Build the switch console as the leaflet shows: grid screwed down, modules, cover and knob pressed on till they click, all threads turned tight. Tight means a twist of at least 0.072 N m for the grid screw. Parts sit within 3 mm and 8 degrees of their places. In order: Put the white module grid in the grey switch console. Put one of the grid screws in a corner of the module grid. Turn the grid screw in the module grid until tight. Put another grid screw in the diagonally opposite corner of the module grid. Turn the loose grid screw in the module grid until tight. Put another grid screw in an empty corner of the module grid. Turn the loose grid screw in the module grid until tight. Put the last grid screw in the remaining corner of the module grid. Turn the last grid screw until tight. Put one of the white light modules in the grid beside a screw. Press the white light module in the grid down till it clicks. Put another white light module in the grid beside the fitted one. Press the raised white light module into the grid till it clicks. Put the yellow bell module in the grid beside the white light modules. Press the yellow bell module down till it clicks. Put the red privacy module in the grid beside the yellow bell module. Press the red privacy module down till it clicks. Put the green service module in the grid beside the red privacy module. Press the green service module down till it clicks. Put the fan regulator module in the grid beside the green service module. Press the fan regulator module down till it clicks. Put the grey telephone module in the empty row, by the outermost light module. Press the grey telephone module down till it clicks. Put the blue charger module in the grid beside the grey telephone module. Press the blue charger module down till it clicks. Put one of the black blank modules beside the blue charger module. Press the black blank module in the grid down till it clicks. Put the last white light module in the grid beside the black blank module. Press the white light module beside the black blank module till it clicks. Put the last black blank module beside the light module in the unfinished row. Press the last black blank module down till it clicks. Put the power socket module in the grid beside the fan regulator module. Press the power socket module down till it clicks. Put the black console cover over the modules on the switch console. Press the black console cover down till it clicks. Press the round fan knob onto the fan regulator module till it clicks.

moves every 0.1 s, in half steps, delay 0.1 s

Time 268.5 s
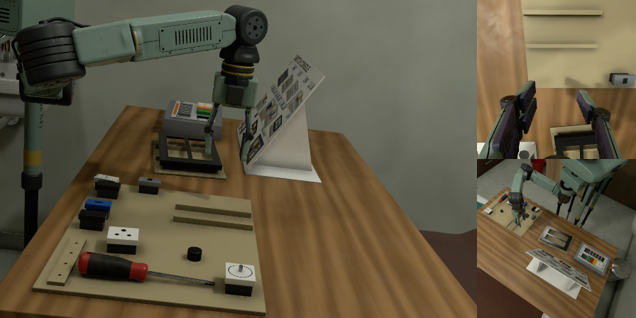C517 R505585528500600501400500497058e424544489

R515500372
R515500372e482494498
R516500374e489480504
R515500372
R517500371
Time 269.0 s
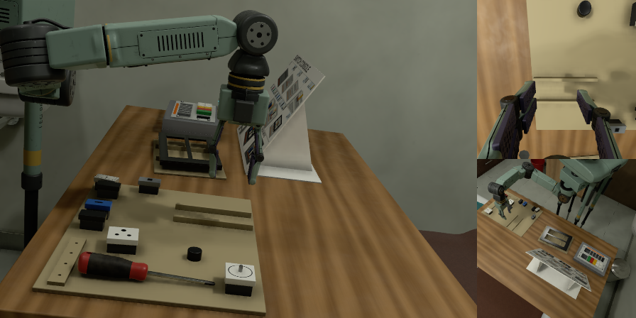C517 R508585494500600501400500497058e421544489

R518502373
R518504373
R516510380
R515522389
R514532406
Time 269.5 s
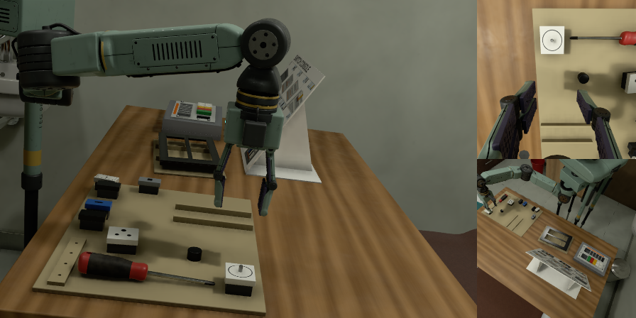C517 R512586461500600502400500498058e431547491

R513542432496500499500
R510546461
R506540481
R504528494
R503516501
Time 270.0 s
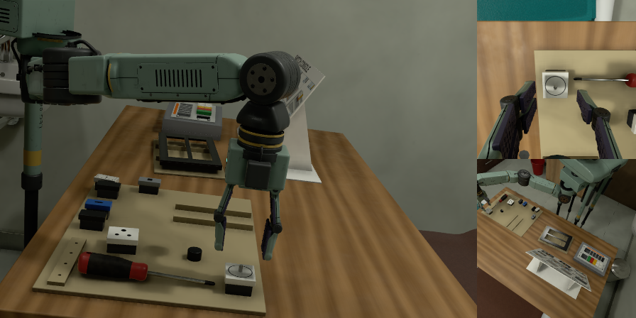C517 R513596448500600500400500497058e436552491

hold
hold
hold
R502510499
R503520501
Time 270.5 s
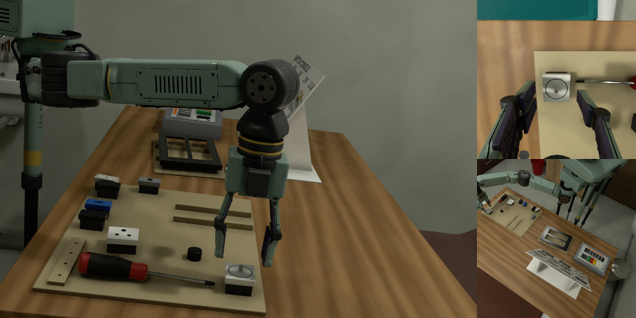C517 R514599448500600500400500497058e436553491

R501526502
R500522500
R498520501
R500516500
hold
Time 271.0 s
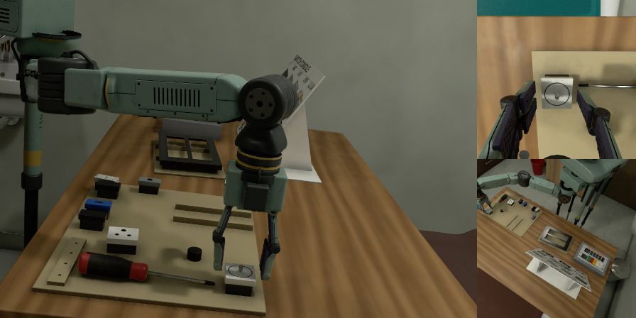C517 R514604448500600500400500498058e435555490

hold
R500500500
R500500500500498500475
hold
R500500500500500500500
hold
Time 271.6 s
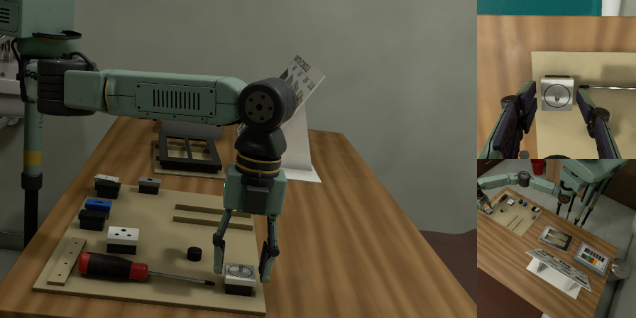C517 R514604448500600500400500497051e435555490

hold
hold
hold
hold
hold
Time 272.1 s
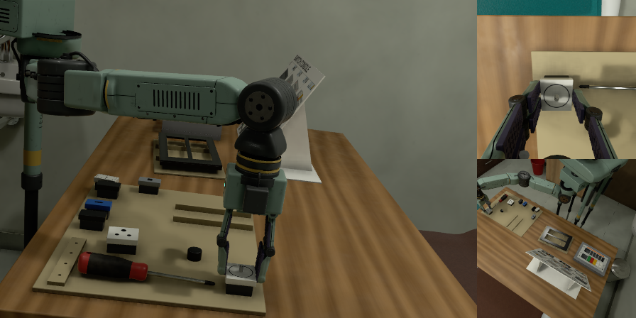C517 R514604448500600500400500497044e435555490

hold
R500480500
R499458503
R498430511
R496416527
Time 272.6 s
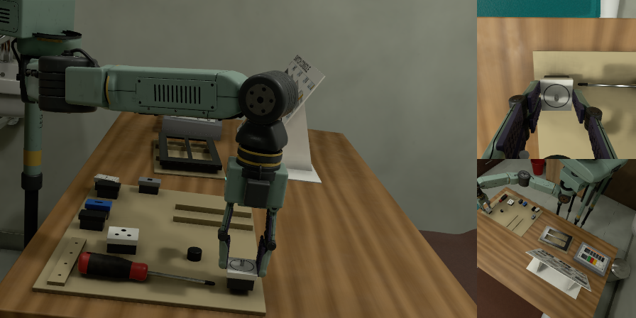C517 R514598449500600500400500497044e435552491

R494420561
R489438597
R485462622
R484480630
R484494632
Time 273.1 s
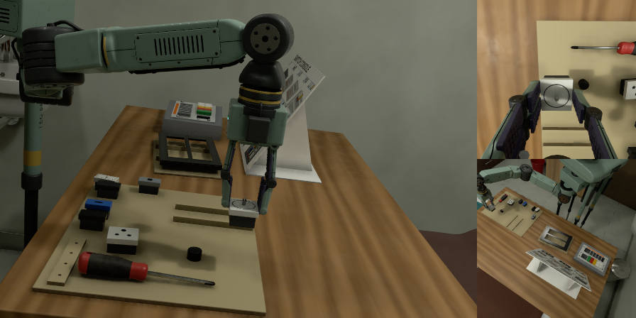C517 R511582470500600498400500497044e424543490

R484500632
R483500635
R484502637
R486502632
R486502632
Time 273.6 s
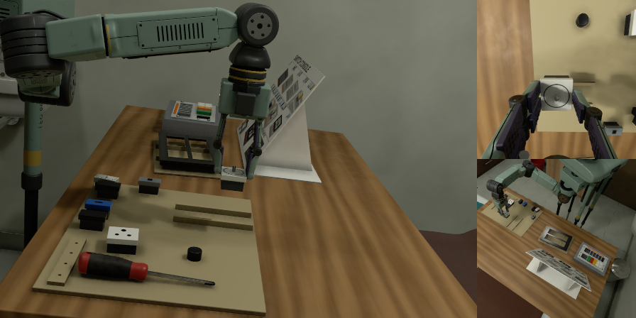C517 R507582505500600499400500497044e421540490

R485500630
R484500630
R485500634
R485500634
R486500636
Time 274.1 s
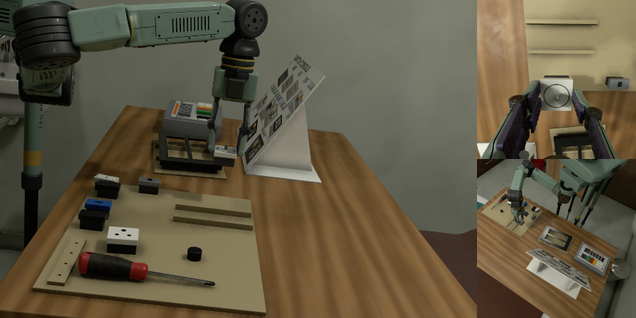C517 R503582539500600499400500497044e428535494

R484500632e566500526
R486500632e572502530
R486502636e583506539
R485500634502502499500e587504550
R486500632e585502557
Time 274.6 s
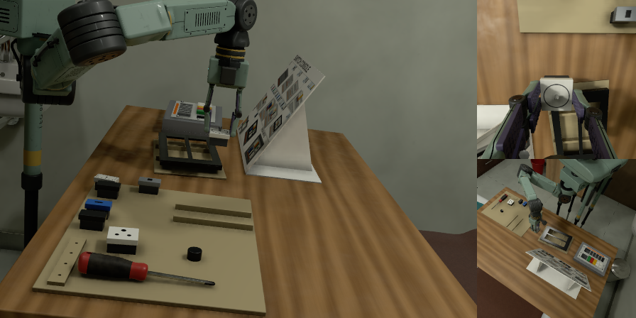C517 R499582574500600499400500497044e448534504

R486500632e591510568
R484500632e586502578
R485500634e584502590
R485500628e579508595
R484500632e572504604
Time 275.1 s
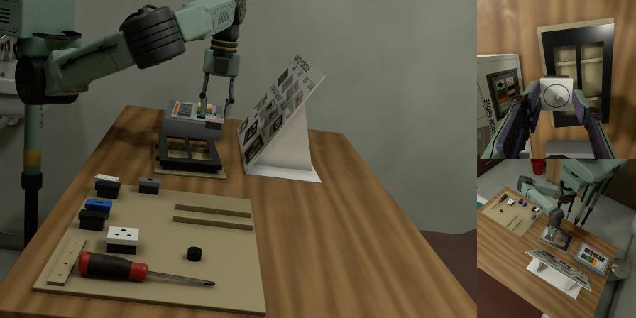C517 R495582609500600499400500498044e471535527

R486500632
R484500632e549496617
R484500630e547516619
R485502630e537516620
R485502630e523506623
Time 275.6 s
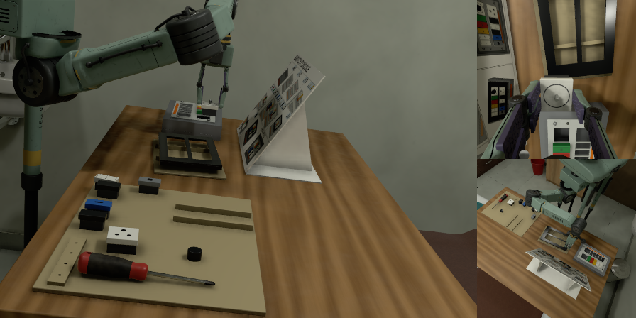C517 R491582647499600499400499498044e484535558

R487506617
R488512606
R493522583
R495528559
R500528532
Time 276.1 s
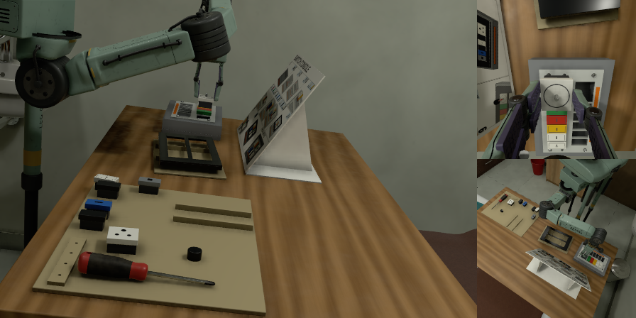C517 R488585670500600499400500498044e486537582

R502524512
R501514502
hold
hold
R502500499
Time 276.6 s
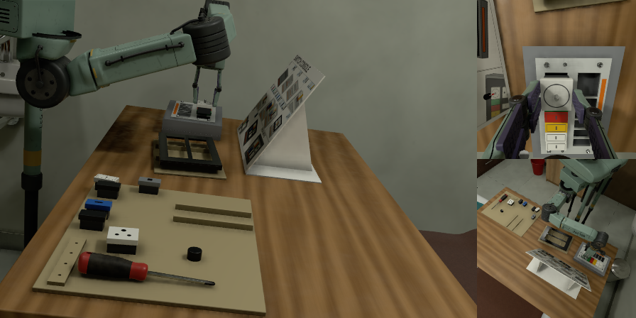C517 R487590673500600500400500498044e486539583

hold
hold
hold
R502500499
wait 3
R500508500
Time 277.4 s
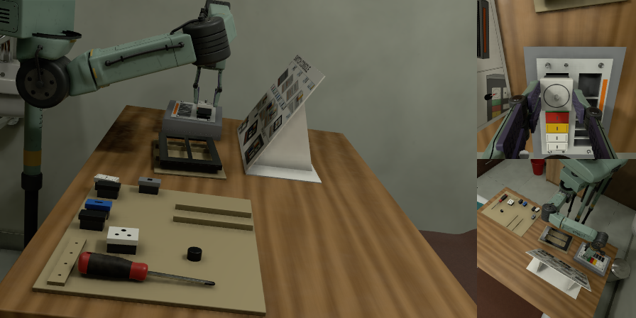C517 R488590673500600500400500498044e486539583

R498518501
R498520501
R500516500
R500514500
R500514500
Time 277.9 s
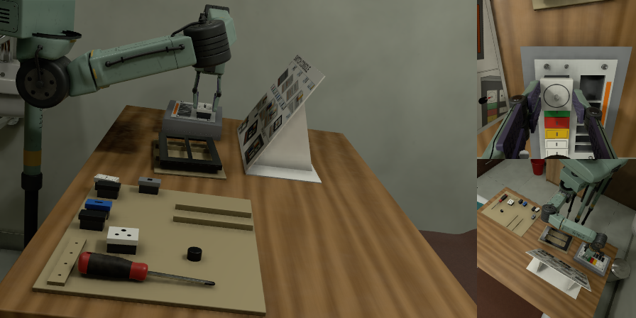C517 R488594673500600500400500498044e487541583

R500514500
R500512500
R500508500502500499500
hold
hold
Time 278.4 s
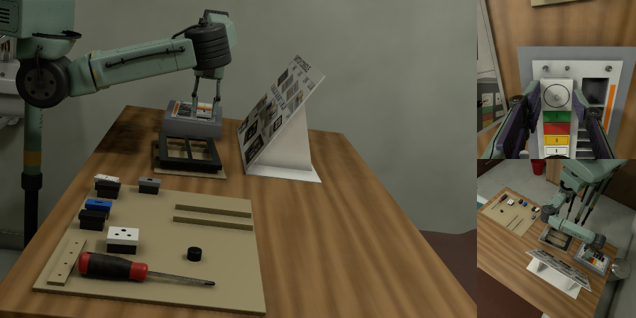C517 R488597673500600500400500498044e487542583

hold
R501500502500500500510
R500500500500500500507
R500500500
hold
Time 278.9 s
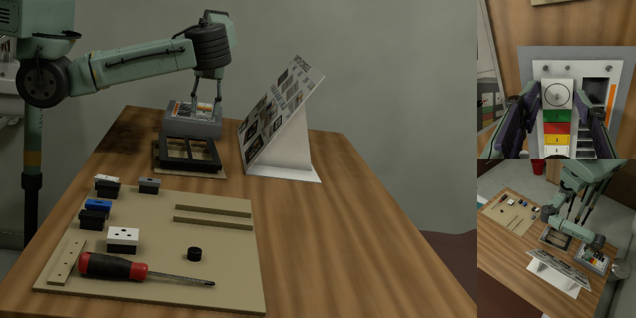C517 R488597673500600500400500498051e487542583

R500494500
R500486500
R500484500
R500488500
R500494500
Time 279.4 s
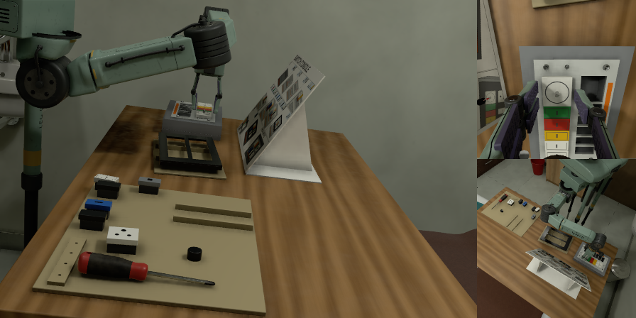C517 R488594673500600500400500498051e487541583

hold
R500500500500500500469
hold
hold
hold
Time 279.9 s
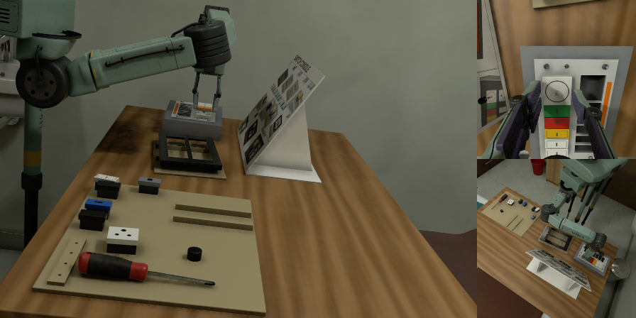C517 R488594673500600500400500498036e487541583

hold
hold
hold
R500508500
R500516500
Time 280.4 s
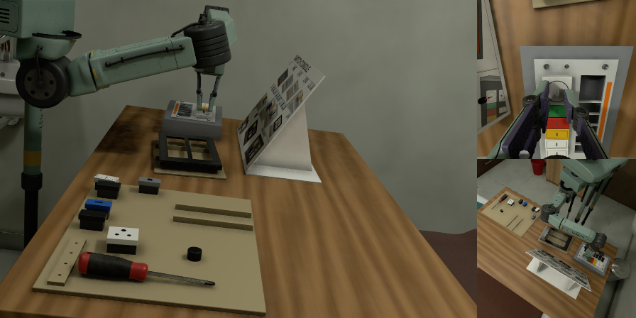C517 R488595673500600500400500498020e487541583

R500520500
R500522500
R500520500
R500524500
R500524500
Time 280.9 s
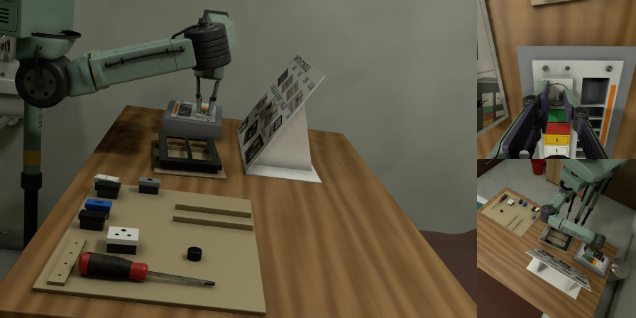C517 R488597673500600501400500498020e487542583

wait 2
R500504500
R501484496500500500538
R497456480500500500500
R496434457
R492446420
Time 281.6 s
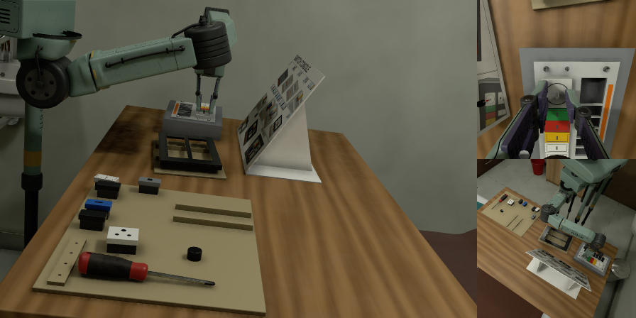C517 R487591670500600500400500498032e486538579

R490472391
R488488373
R489494369
R487498371
R487502369
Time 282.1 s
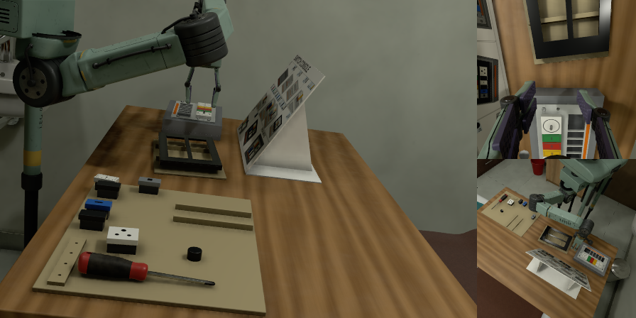C517 R485585641501600501400501498058e482536548

R484502368
R484502368e449528382
R485500372e442534387
R485500372
R484500372e409514394
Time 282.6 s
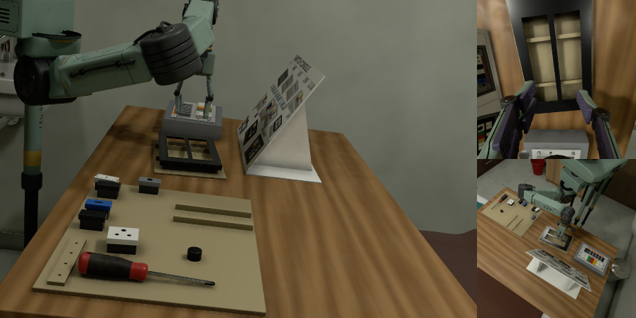C517 R481585607501600501400501498058e467544516

R482502369e386502396
R480500369e371492407
R480500369e358490420
R481500371e356498433
R479502372e356500450
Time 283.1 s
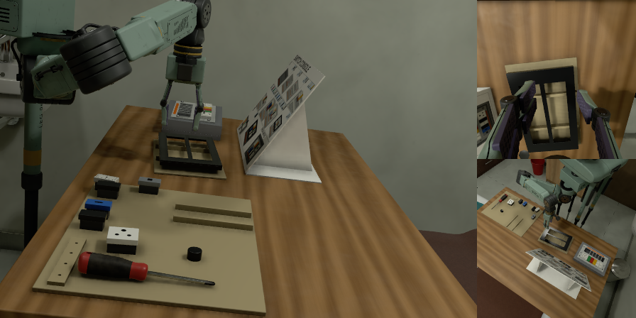C517 R476585573501600501400501498058e432544492

R478504374e356500463
R476510375e361502476
R477520390e378504489
R479532403e396504498
R484540434e430514499
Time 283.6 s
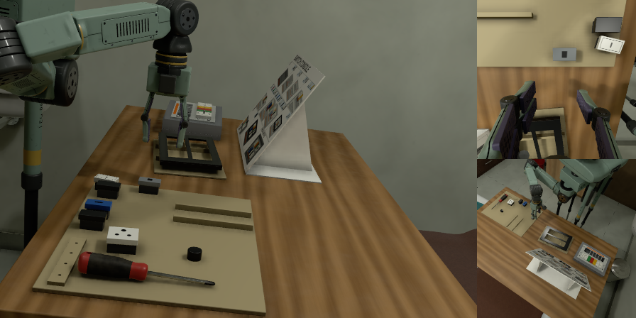C517 R470588542500600501400500498058e398546486

R490544459
R495540480
R498528494
R500514500
R500504500498500501500
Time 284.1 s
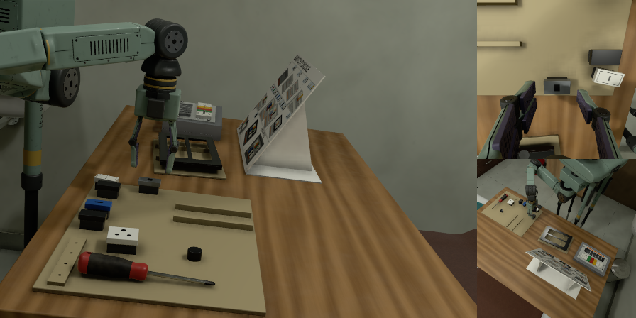C517 R468597535500600501400500498058e393550485

R500500500
hold
R500502500
R500508500500498500500
R500516500
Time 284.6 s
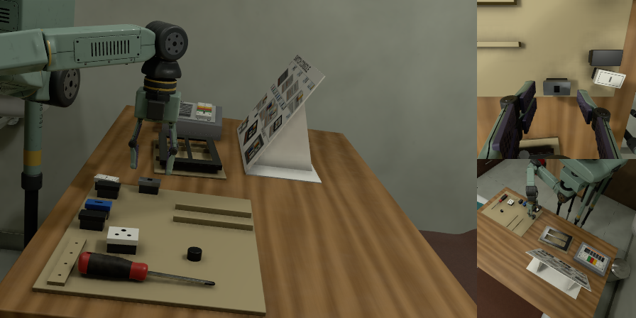C517 R468598534500600500400500497058e393550485

R500522500
R500524500
R500520500
R500516500
hold
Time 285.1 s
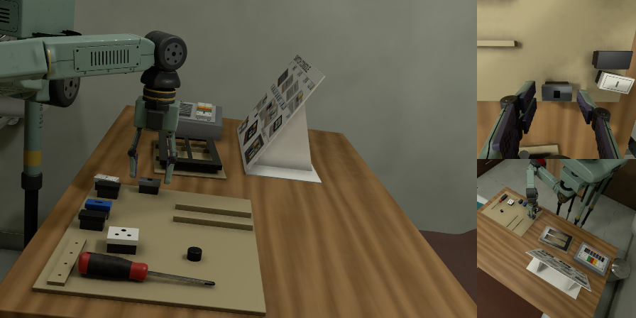C517 R468603535500600500400500497058e393553485

R500502500
R500500500500500500475
hold
hold
hold
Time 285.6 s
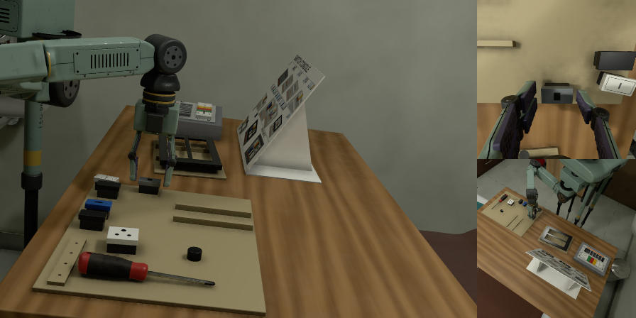C517 R468604534500600500400500497050e393553485

hold
hold
hold
hold
hold
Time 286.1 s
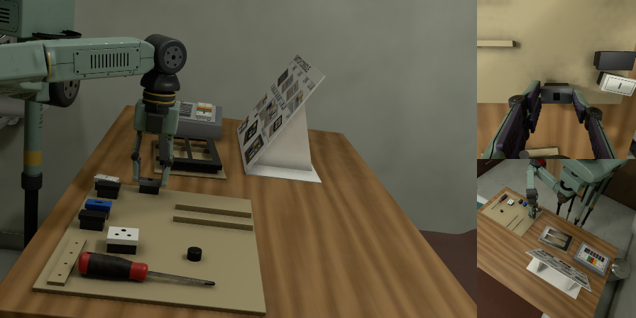C517 R468604534500600500400500497044e393553485

hold
R500480500
R501458502
R504430511
R510416528
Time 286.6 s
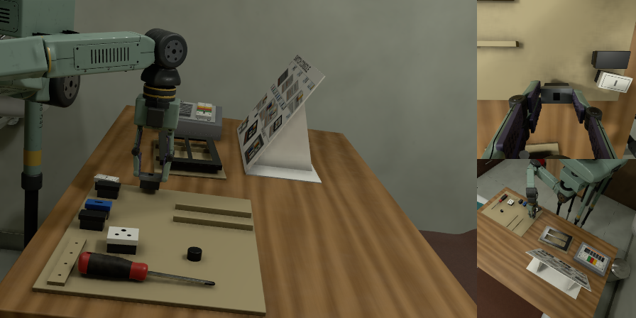C517 R468598535500600500400500497044e394549486

R519422561
R525442597
R527466622
R525482633e621456532
R519494635e633480537
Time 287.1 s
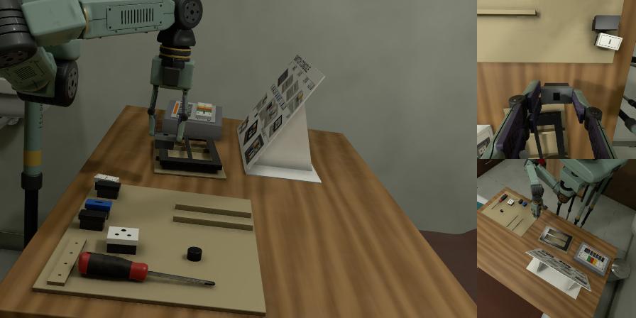C517 R473582556499600499400499497044e417533492

R515500635e644500543
R513502635e649506557
R510500638e646508573
R507502637e634502589
R505502636e626508601
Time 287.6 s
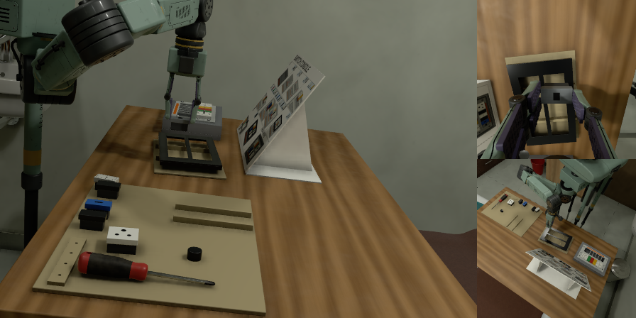C517 R477582592499600499400499497044e454533509

R503500637e614510611
R500502635e602516619
R498502636e579498625
R498502636e568504629
R496500637503502497500e559512634
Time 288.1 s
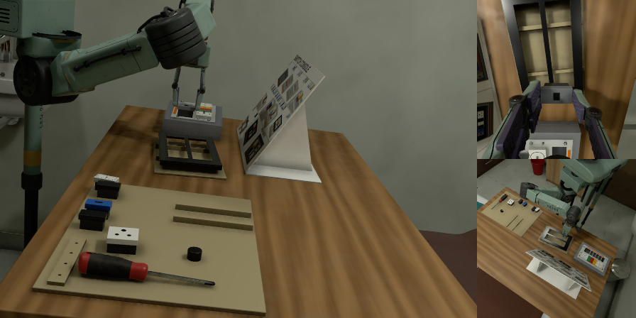C517 R477582627499600499400499497044e478533541

R496502637e544508633
R494502635
R493502634502500499500
R493502638
R494502635
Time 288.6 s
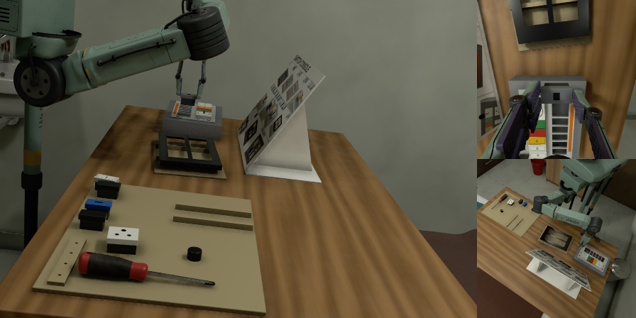C517 R476582662499600499400499498044e484533577

R492502636
R491504634
R491510622
R492516611
R495526584
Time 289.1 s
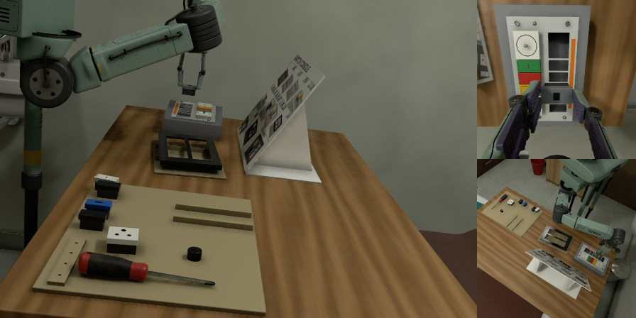C517 R473583696499600499400499498044e477536609

R496532563
R500532536
R501526515
R501516504
hold
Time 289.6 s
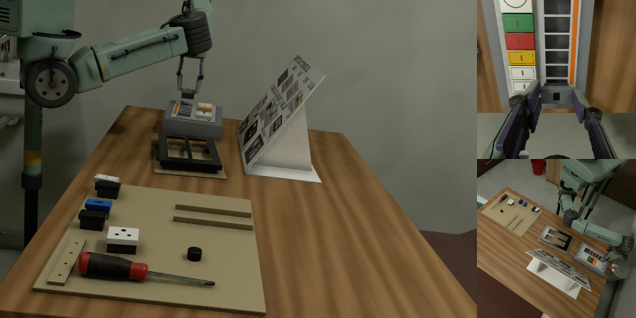C517 R472589707500600500400500498044e475540617

hold
hold
R500512500
R500520500
R500522500
